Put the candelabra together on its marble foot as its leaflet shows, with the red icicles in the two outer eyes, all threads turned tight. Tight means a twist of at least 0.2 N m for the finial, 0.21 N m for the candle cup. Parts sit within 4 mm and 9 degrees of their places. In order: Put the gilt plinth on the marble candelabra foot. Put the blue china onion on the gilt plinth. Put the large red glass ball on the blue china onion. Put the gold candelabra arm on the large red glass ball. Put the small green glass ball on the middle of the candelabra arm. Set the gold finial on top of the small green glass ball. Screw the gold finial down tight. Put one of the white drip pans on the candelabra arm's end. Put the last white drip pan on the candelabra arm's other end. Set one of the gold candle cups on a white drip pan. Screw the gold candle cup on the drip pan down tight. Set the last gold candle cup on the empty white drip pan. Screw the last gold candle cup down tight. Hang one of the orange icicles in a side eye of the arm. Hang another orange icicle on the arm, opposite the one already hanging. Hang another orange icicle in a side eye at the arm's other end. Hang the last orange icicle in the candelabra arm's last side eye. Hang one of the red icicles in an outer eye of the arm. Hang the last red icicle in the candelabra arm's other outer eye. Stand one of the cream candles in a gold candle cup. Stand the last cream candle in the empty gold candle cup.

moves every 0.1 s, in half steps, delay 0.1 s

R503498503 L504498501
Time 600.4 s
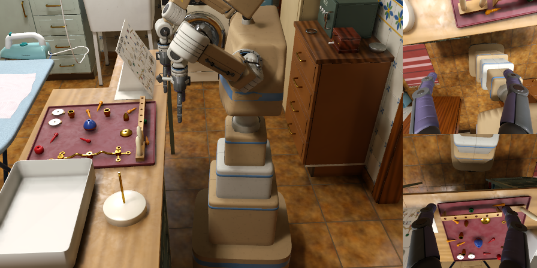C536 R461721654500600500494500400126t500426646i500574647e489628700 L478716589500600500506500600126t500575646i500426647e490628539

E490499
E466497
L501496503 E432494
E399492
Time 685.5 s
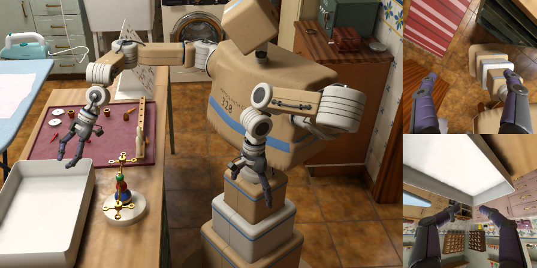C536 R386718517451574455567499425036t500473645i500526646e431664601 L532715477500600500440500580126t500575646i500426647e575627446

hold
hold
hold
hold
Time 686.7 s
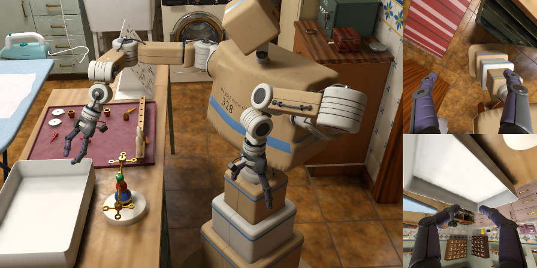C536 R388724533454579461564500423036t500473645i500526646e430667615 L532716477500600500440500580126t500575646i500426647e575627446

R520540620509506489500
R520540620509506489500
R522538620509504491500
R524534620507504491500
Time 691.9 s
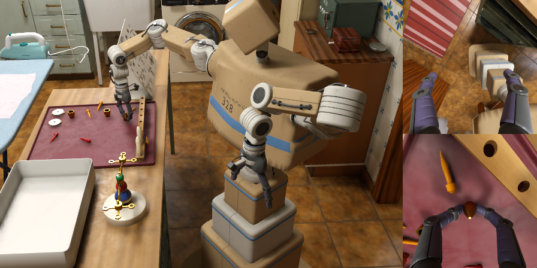C536 R410770660500600500566500425020t500481646i500518646e456674671 L532715477500600500440500580126t500575646i500426647e574627446

hold
hold
hold
R504496499
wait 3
R502474500
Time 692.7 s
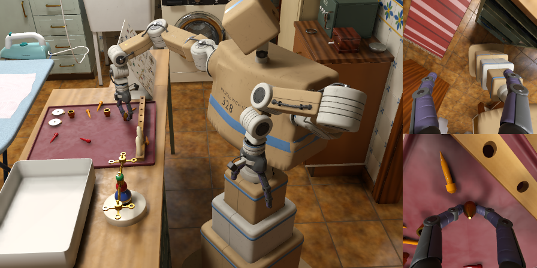C536 R410769660500600500566500425019t500481646i500517646e457674671 L532715477500600500440500580126t500575646i500426647e574628446

R501452496
R498442470500490500500
R494446438500480500500
R490460405500468500500
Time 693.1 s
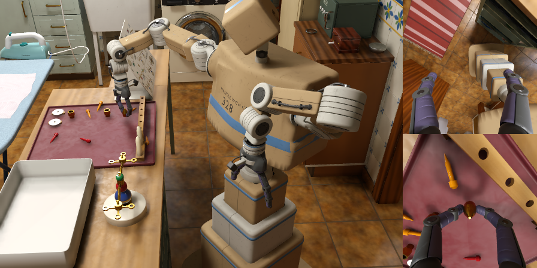C536 R410762658500600500568500427019t500481646i500517646e458672672 L532715477500600500440500580126t500575646i500426647e575627446

R487476387502462500500
R486484375502458500500
R486486377500458498500
R488482377500456498500
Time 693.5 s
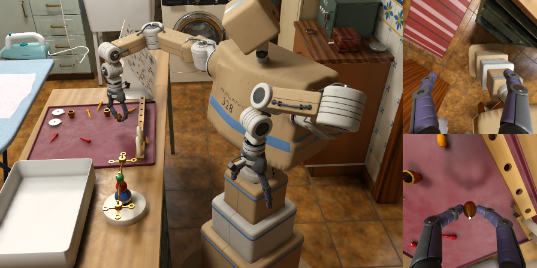C536 R407757636499600501584501446019t500481646i500517646e449674664 L532716477500600500440500580126t500575646i500426647e574628446

R488476377500456500500e443472419
R490468376498452500500e449460414 Le494496501
R492462378498450500500e458450407
R495454382498448500500e465440402
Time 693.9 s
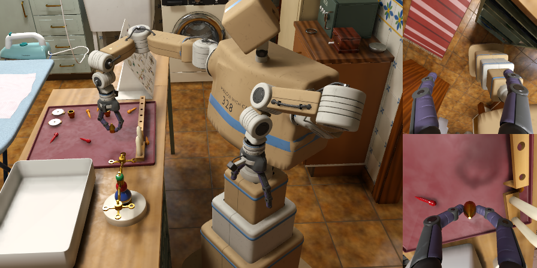C536 R404752607500600500598500481019t500481646i500517646e436667643 L532716477500600500440500580126t500575646i500426647e574627446

R496446390500448500500e477430400
R498438391498444500500e485436397
R498436393498444500500e493450398
R502430393498440500500e501454399
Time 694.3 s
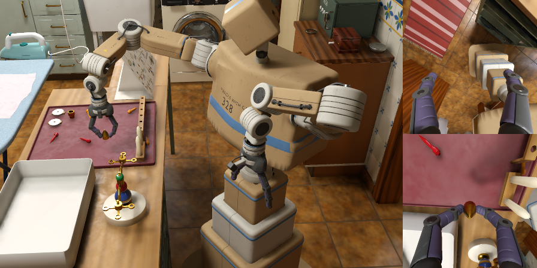C536 R402743587500600500599500514019t500481646i500517646e432656628 L532715477500600500440500580126t500575646i500426647e574627446

R505428395498440500500e513446396
R511428396498438500500e522446392
R517432395498440500500
R528440391498438500500
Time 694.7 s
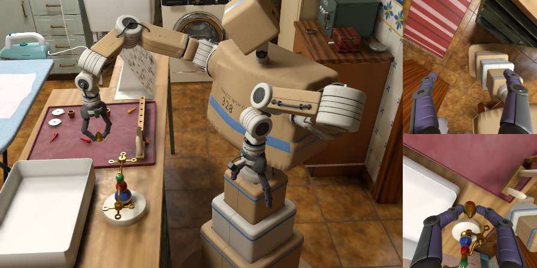C536 R403727562500600500580500560019t500481646i500517646e436643602 L532716477500600500440500580126t500575646i500426647e574627446

R537450392500438500500
R549464393500440500500
R561476395498442502500
R568490404498446502500
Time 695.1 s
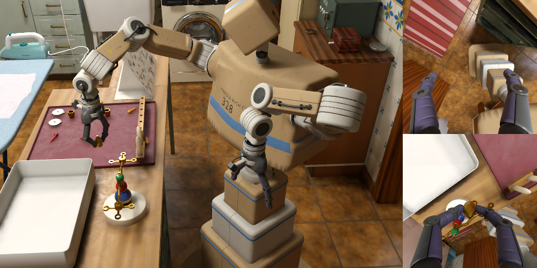C536 R410719542501600500552500585019t500481646i500517646e443640586 L532716477500600500440500580126t500575646i500426647e574627446

R569500412498452500500
R560508430500462500500
R548512447500470500500
R532514466498478500500
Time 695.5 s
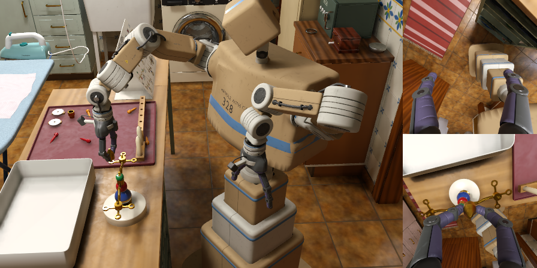C536 R424719522500600500517500599019t500481646i500517646e454641569 L532716477500600500440500580126t500575646i500426647e574627446

R523516477498486498500
R516518486498492500500
R511520493498494500500
R506512499
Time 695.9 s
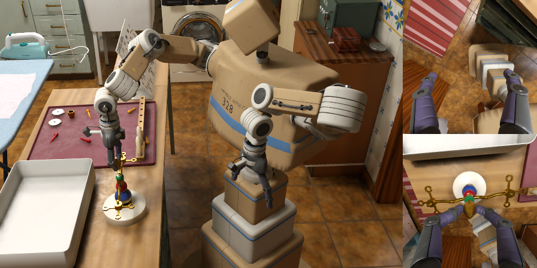C536 R428722517500600500508500600019t500481646i500517646e455643567 L532716477500600500440500580126t500575646i500426647e575627446

hold
hold
R501498504500500500500
hold
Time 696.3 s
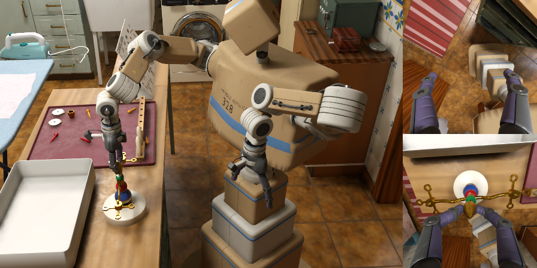C536 R429724516500600499506501600019t500481646i500517646e454644567 L532716477500600500440500580126t500575646i500426647e575627446

R503500506
R503504508
R501506508
R501506506
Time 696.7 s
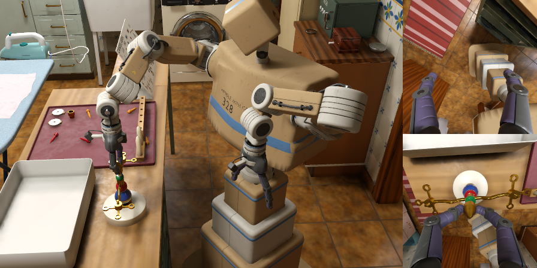C536 R429725516500600499506501600019t500481646i500517646e454644567 L532716477500600500440500580126t500575646i500426647e575627446

R501504504
R502504504
R502502504502500500500
R502502504
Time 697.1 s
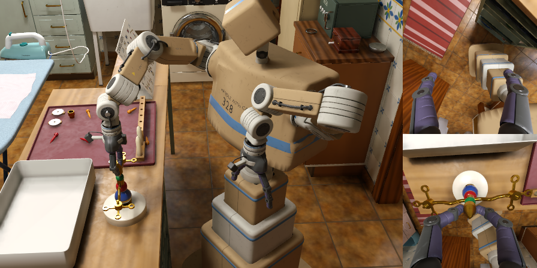C536 R429726516500600499506501600019t500481646i500517646e454645567 L532716477500600500440500580126t500575646i500426647e575627446

R502502504
R502502504
R501504504
R501504504
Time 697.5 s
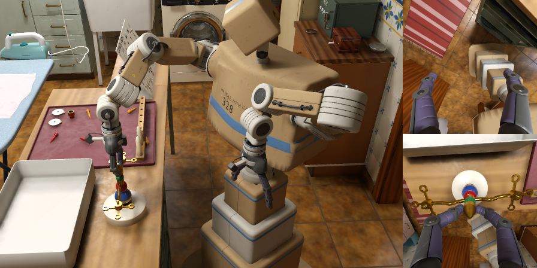C536 R429727516500600500506500600019t500481646i500517646e454645566 L532716477500600500440500580126t500575646i500426647e575627446

R501502504
R502500504
hold
hold
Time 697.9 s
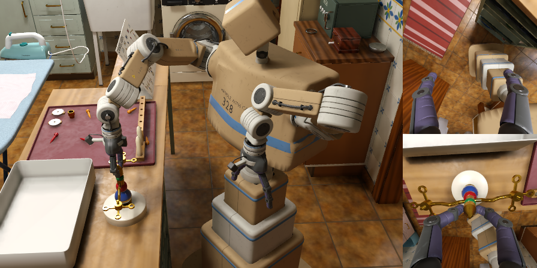C536 R429728516500600500506500600019t500482645i500518646e454646566 L532716477500600500440500580126t500575646i500426647e575627446

hold
hold
R502496504500508502500
R502496504500544502500
R502496504500584500500
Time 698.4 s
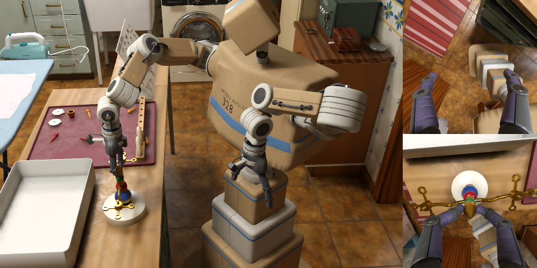C536 R429728516500600501519500598019t500482645i500518646e454646566 L532716477500600500440500580126t500575646i500426647e575627446

R501498504500604500500
R502498504500606500500e501516492
R502496504500608500500e503504496
R501496504500608500500
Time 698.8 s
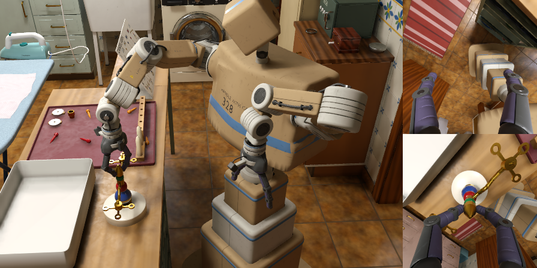C536 R429728516500600500581500558019t500482645i500518646e453649565 L532716477500600500440500580126t500575646i500426647e575627446

R502496504500608500500e503504494
R502498504500610500500e503500496
R501498504500608500500e503500496
R500496502500608500500e503504496
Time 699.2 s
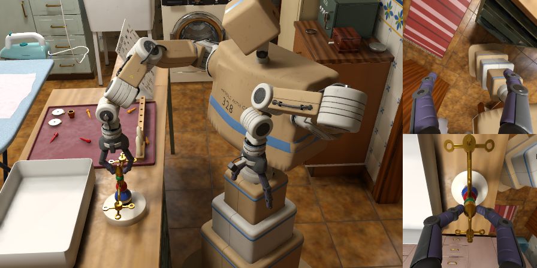C536 R429729516501600500600500495019t500482645i500518646e453649565 L532716477500600500440500580126t500575646i500426647e574627446

R500496502500610500500e503504496
R501498504500610500500
R501496504500610502500e502504498
R501496504500610502500e502498500
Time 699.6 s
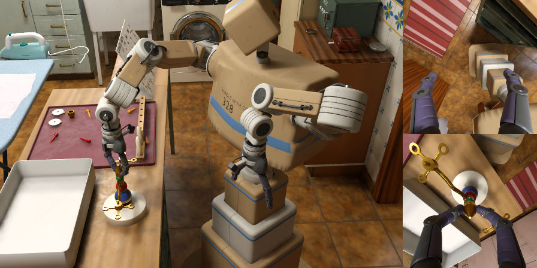C536 R429729516500600500559500420019t500482645i500518646e453650565 L532716477500600500440500580126t500575646i500426647e575627446

R501496504500610500500e502500498
R501496504498610500500e500502498
R501498504500608500500e502504498
R501496504500610500500e503504496
